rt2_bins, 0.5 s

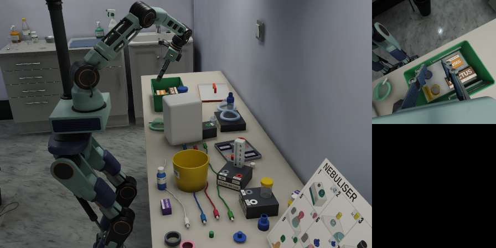R 344 422 161, -48 9 -87, 17 99 1, 48. Base. Camera 362 -1514 793, 6 90 -43, 100 -7 -2

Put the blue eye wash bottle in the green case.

0 116 35 146 129 138 54 168 128 128 128
